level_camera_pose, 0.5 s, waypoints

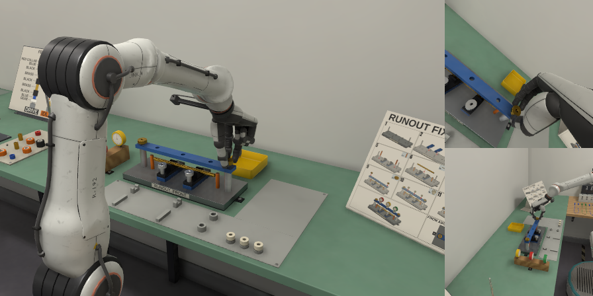R 17 542 1100, 2 100 -1, 42 0 91, 21, tips 21 44 176, 33 87 178, 8 86 177, -14 60 80, -31 59 72. Base. Camera 651, 0 42 91, 100 0 0
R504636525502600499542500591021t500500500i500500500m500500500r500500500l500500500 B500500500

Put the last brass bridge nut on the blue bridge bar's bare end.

R504636525502600499563500578007t502513497i499492498m501495497l501499501
